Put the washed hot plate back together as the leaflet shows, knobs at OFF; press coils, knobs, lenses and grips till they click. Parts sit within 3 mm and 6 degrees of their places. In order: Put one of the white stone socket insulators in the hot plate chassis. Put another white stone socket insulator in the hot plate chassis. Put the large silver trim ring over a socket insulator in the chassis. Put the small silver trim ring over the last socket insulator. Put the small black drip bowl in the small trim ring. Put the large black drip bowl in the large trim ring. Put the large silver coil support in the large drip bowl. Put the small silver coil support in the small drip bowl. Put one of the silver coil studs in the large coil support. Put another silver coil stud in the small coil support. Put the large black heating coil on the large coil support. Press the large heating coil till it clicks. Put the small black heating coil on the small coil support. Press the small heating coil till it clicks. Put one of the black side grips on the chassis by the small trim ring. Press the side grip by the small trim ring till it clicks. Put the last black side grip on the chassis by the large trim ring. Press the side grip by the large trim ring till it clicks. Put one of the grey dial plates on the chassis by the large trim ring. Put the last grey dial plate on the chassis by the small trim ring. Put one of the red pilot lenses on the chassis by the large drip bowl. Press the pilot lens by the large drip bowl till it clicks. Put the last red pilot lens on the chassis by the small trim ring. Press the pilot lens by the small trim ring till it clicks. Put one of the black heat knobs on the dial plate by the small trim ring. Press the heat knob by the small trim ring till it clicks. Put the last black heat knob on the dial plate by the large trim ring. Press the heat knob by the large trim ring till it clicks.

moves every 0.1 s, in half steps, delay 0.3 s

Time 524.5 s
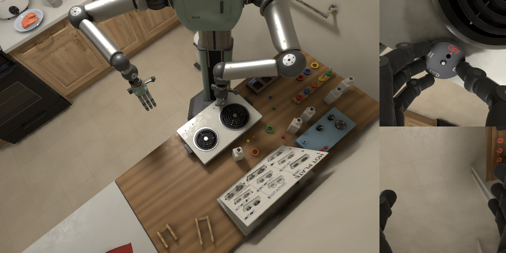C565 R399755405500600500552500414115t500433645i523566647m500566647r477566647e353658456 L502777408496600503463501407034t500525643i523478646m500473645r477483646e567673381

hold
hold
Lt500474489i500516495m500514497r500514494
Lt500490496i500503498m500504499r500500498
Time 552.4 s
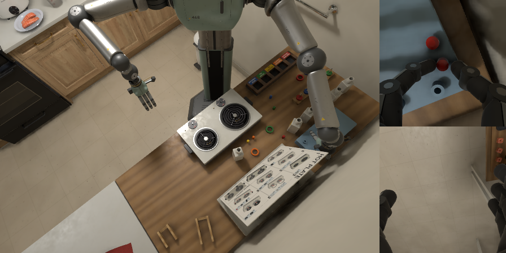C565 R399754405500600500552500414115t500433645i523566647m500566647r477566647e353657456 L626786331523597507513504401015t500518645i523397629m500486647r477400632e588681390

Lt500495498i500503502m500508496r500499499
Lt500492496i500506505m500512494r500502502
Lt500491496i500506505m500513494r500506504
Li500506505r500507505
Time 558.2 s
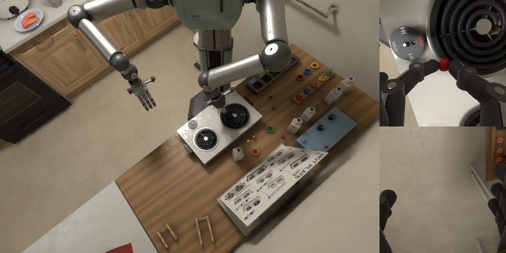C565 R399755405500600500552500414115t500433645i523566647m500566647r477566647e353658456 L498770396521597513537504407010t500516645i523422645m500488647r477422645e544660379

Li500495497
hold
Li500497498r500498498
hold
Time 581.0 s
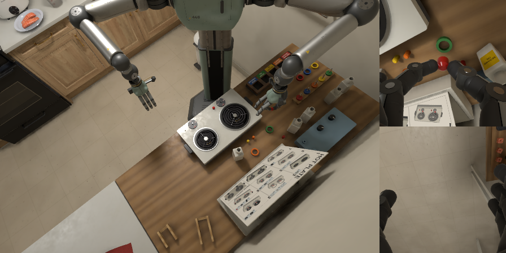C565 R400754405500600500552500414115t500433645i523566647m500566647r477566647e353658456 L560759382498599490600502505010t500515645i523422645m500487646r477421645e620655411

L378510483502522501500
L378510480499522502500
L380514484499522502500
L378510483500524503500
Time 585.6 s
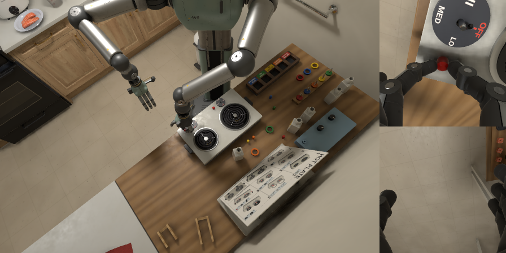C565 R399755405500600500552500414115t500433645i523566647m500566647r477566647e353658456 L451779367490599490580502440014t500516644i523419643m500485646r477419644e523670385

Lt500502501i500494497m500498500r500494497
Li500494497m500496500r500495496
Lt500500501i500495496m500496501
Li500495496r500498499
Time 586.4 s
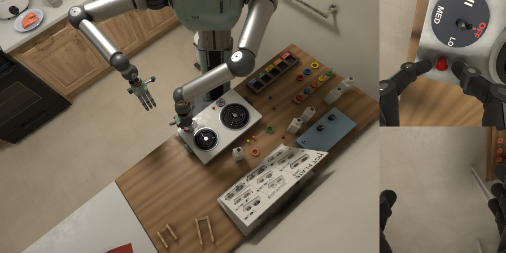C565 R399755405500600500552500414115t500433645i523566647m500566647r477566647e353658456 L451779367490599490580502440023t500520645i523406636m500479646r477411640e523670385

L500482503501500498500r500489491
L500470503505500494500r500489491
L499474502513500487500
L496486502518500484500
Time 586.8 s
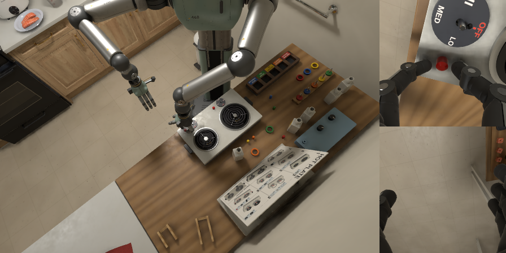C565 R399755405500600500552500414115t500433645i523566647m500566647r477566647e353658456 L451779367490599490580502440023t500520645i523399630m500479647r477405636e523670385

L496494505511500489500
L499496504
hold
hold
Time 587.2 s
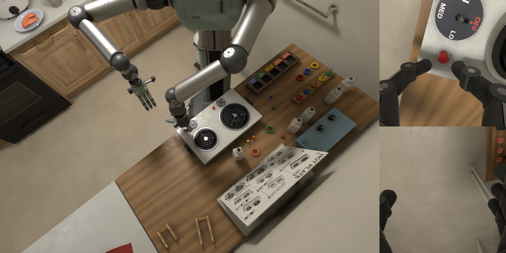C565 R399755405500600500552500414115t500433645i523566647m500566647r477566647e353658456 L450775367499600500580500439023t500520645i523397628m500479647r477397629e514668389

hold
Lt500491500m500510500
Lt500486498m500515498
Lt500488498m500515497
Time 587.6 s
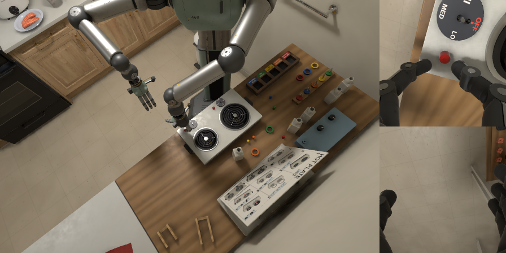C565 R400754405500600500552500414115t500433645i523566647m500566647r477566647e353658455 L450775367499600500580500439023t500520645i523397628m500479647r477397629e514668389

Lm500509498
hold
hold
hold
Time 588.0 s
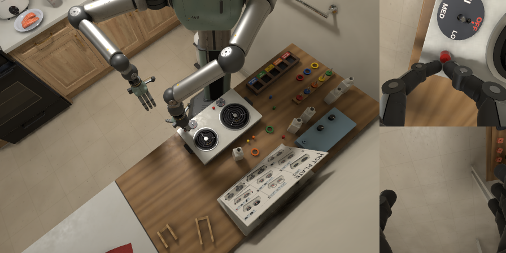C565 R399755405500600500552500414115t500433645i523566647m500566647r477566647e353658456 L450775367500600499580500439000t500509644i523397628m500493645r477397629e514668389

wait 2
L503508502
L503518502
L503522502
L503522502
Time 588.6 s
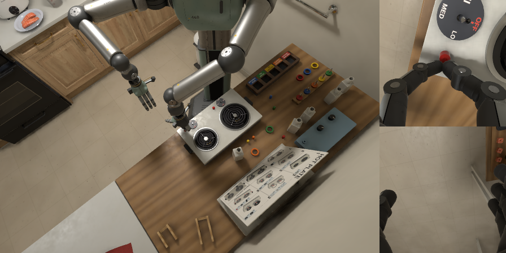C565 R399755405500600500552500414115t500433645i523566647m500566647r477566647e353658456 L450775367499600499580500439000t500508644i523397628m500493645r477397629e513669389

L502526504t500497500m500504499
L501532506t500497500m500508497
L501534506503500500500t500497502m500512495
Lt500498503m500517492
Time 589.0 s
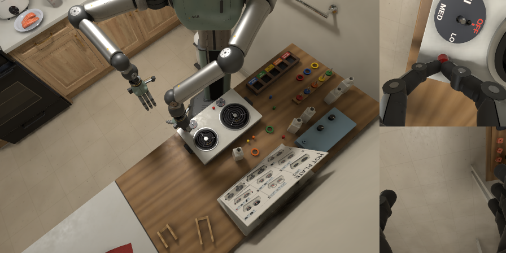C565 R400754406500600500552500414115t500433645i523566647m500566647r477566647e353657456 L450778367500600499580500440000t500507642i523397628m500491646r477397629e513670390

Lt500499504m500520490
Lt500500504m500521489
L498530506
L497514508
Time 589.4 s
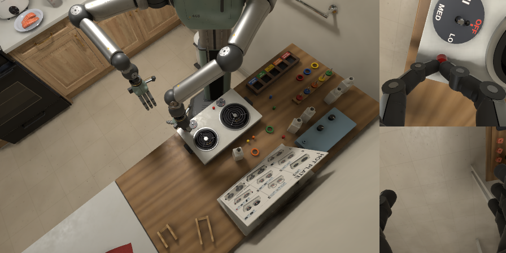C565 R400754406500600500552500414115t500433645i523566647m500566647r477566647e353658455 L451778367501600499580499440000t500504643i523397628m500490647r477397629e511671391

L499498507501500506500
L503494505493500515500m500506498
L506490505487500523500m500503499e574486464
L506490505491500518500m500502499
hold
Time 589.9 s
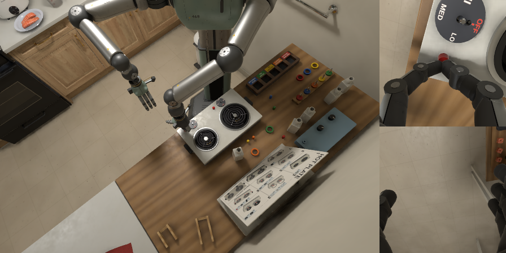C565 R399755405500600500552500414115t500433645i523566647m500566647r477566647e353658455 L450777367500600499580500440000t500507646i523397628m500494645r477397629e513670390

hold
hold
hold
hold
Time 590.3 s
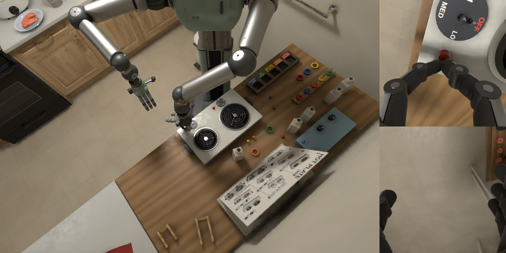C565 R400754405500600500552500414115t500433645i523566647m500566647r477566647e353658456 L451775367489599493580505440000t500506646i523397628m500492646r477397629e523668385

Lt500515498m500489500
hold
Lt500513499
hold
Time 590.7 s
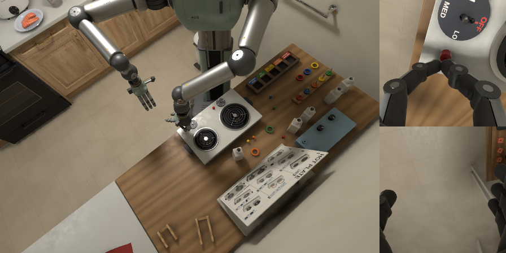C565 R399755405500600500552500414115t500433645i523566647m500566647r477566647e353658456 L450776367489599493580505440000t500507646i523397628m500491646r477397629e523668385

hold
hold
hold
hold
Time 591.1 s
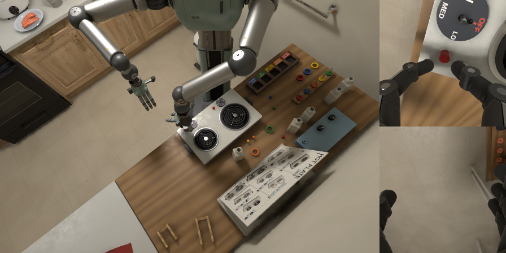C565 R399754405500600500552500414115t500433645i523566647m500566647r477566647e353658456 L450776367489599493580505440022t500520645i523397628m500481646r477397629e523668385

hold
L503508502i500501502r500498498
L503516502500502500500
L503518502i500500501
L502516501r500498498
L502510501i500498498
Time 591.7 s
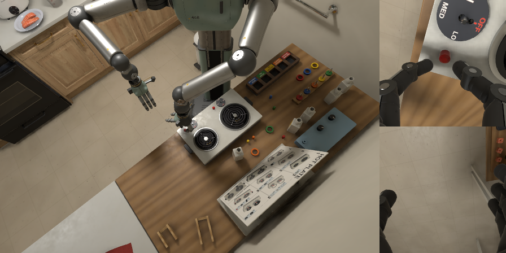C565 R399754405500600500552500414115t500433645i523566647m500566647r477566647e353658456 L451777368489599493580505440023t500521645i523396628m500481646r477396628e523669385

Li500498498
Li500498498r500498498
Li500498498
Lt500498500i500501500m500501500r500503503
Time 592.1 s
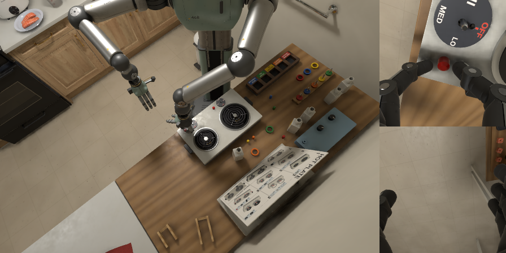C565 R399754405500600500552500414115t500433645i523566647m500566647r477566647e353658456 L451780367489599493579505439022t500521645i523397629m500481646r477395627e522671385

Lt500495500m500505500
hold
Lt500495500m500505500
Lt500495500m500505500
Lt500495500m500505500
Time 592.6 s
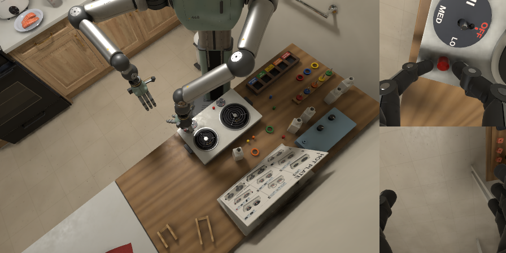C565 R399755405500600500552500414115t500433645i523566647m500566647r477566647e353658456 L451780367489599493579504439020t500520645i523400631m500482646r477396628e522671385

Lt500499500m500502499
Lt500496498i500497497m500507497r500502502
L501498506t500493497i500501500m500512495r500505505
L502496504t500492497i500504503m500513495r500508507
L502494504t500491497i500504503r500507506
Li500503502r500506505
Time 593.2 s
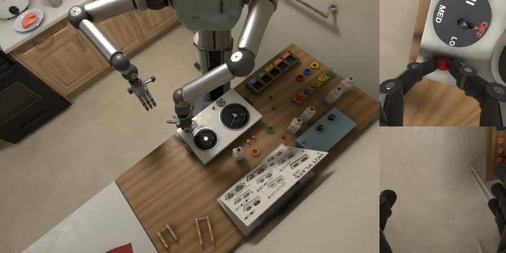C565 R399755405500600500552500414115t500433645i523566647m500566647r477566647e353658456 L451780367489599493579504439011t500516645i523403634m500487647r477398630e522671385

Li500501501r500506505
hold
Lt500505500m500498500r500498498
Lt500503499i500498499r500498499
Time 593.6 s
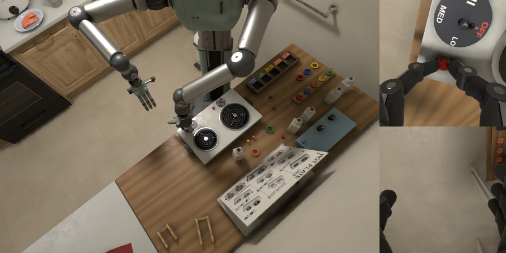C565 R399755405500600500552500414115t500433645i523566647m500566647r477566647e353658456 L451779367489599493579505439010t500515645i523411640m500488646r477406637e523671385

Lt500503499i500498499m500498500
Lt500503499m500498500
Lt500503500i500498499m500497500r500498498
Lm500497500
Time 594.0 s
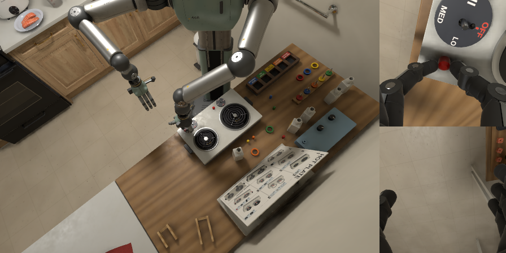C565 R399754405500600500552500414115t500433645i523566647m500566647r477566647e353658456 L451779368489599493579505439014t500518645i523410639m500486646r477409639e523670385

Lt500501501m500497500r500498498
Li500498498m500497500r500495496
Lr500495496
Li500498498m500498500r500495496
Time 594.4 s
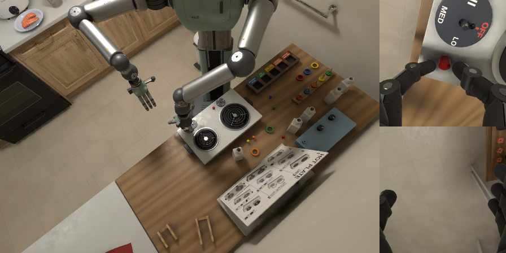C565 R399755405500600500552500414115t500433645i523566647m500566647r477566647e353658456 L451779368489599493579505439019t500521644i523409639m500484646r477408638e523670385

Li500495496r500495496
Li500495496r500495496
Li500495496r500496496
L503492502t500502500i500493495m500498500r500497498
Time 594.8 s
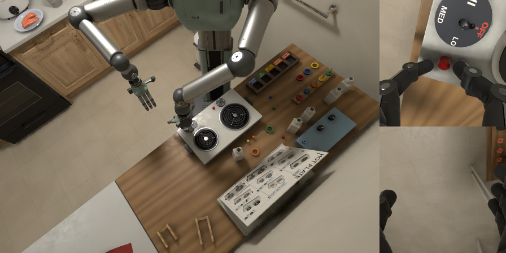C565 R399755405500600500552500414115t500433645i523566647m500566647r477566647e353658456 L451779368489599493579505439023t500521645i523407637m500481646r477402633e523670385

L506462502500498500500t500505500m500495500
L517436501500494500500t500507500m500493500
L560444499502486501500m500495500
L604470498503480500500e597476474
